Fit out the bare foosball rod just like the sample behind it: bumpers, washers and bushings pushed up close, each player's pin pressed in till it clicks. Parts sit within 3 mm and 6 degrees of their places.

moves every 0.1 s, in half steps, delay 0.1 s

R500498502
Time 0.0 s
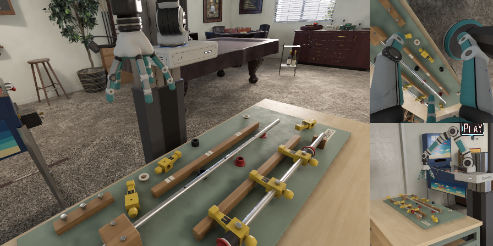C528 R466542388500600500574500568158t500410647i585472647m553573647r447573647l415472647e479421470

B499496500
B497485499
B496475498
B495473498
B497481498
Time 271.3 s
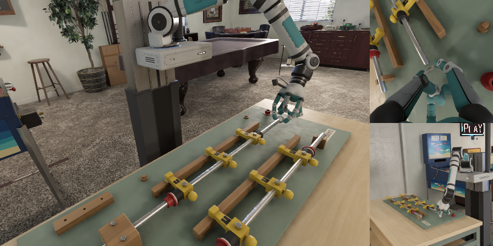C528 R597599440454579459558561553039t500528599i521493652m516522609r484522608l479493652e557474481

hold
hold
hold
hold
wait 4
R496498498504500496500
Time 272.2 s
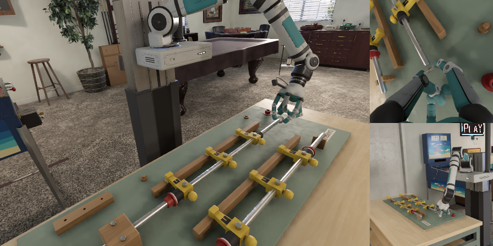C528 R597599440454579459558561553039t500528599i521493652m516522609r484522608l479493652e557474481

R494496498508500490500
R490492496517502483500
R488490493523502475500
R488490491525502471500
R488492491525500471500
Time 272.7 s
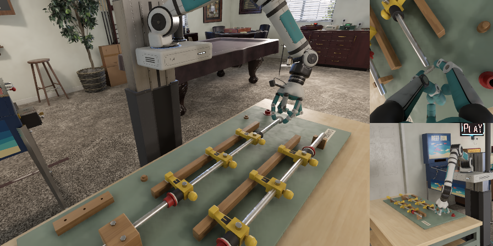C528 R596598439464588468565548559039t500528600i521493652m516522609r484522608l479493652e553466477

R490492494519500479500
R490494494513500487500
R490496494506500492500
R488498493
R490498494
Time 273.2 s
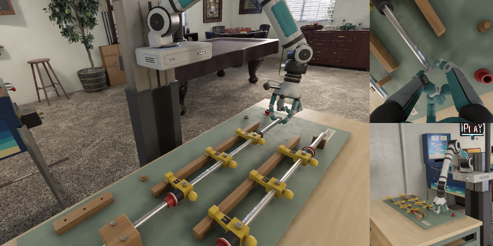C528 R594597437479596482572527564039t500528599i521493652m516522609r484522608l479493652e547458472

R492498494
hold
hold
R496498500
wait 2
Ri505498500l494497500
Ri506497500
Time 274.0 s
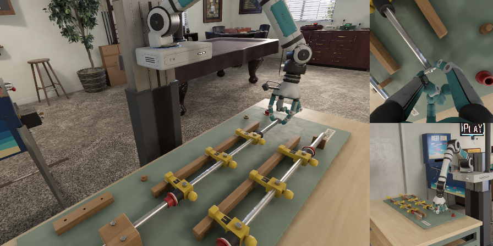C528 R593597436480596482572527564039t500528599i521494652m516522609r484522608l479495652e546457471

Rl494496500
Ri505498499l494497500
Ri504499499l496498499
Ri504499499l496499499
Ri502499499l498500499
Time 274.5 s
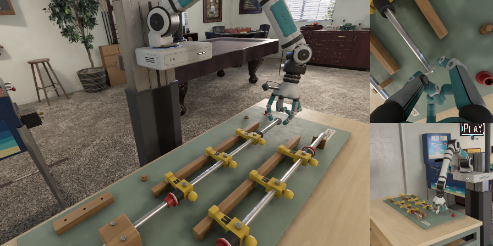C528 R593597436480596482572527564039t500528600i528491651m516522609r484522608l471491651e546457471

Ri500500498l500500498
Rl501500498
Ri498501498l502500498
Ri498501498l502501498
hold
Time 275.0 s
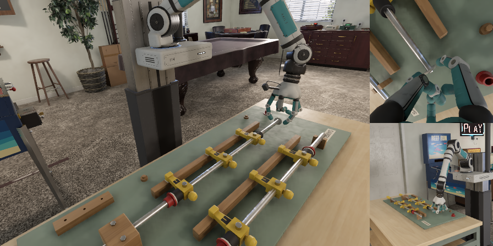C528 R593597436480596482572527564039t500528599i529491648m516522609r484522608l471491648e546457471

hold
R498492500
R498486500
R496478502502500498500
R496472504
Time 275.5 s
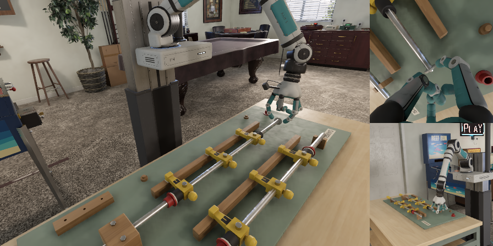C528 R593596436480596482572527564039t500528600i527491647m516522609r484522608l473492647e546457471

R498468506506498496500
R497468512510496492500
R497472516515496487500
R495480522521494485500
R495490526525492481500
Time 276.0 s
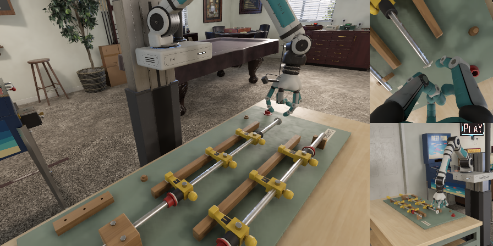C528 R593589439486598489572518567039t500528599i527492647m516522609r484522608l473492647e541450472

R497496528527490479500
R497502530529490477500
R497506530529492477500
R495508530529492477500
R495508532529490477500
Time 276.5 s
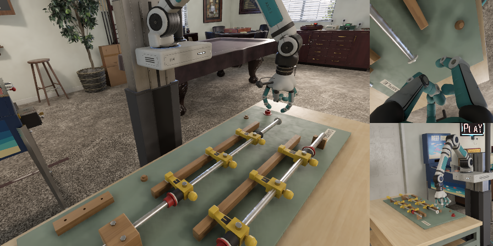C528 R593589447504599513566488574039t500528599i527492647m516522609r484522608l473492647e535446468

R495510532529490477500
R497510532529490477500
R497510530529490477500
R497508530529490477500
R497508530529492477500
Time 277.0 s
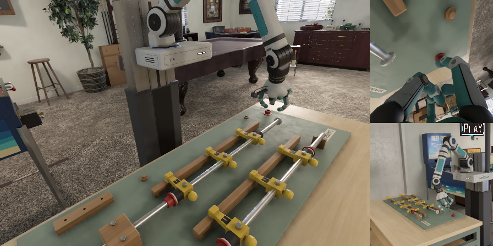C528 R593592456521590539554456572039t500528600i527492647m516522609r484522608l473492647e534449461

R497510530527492477500
R497510530527490477500
R497508530527490479500
R497508524523494481500
R497506520519494485500
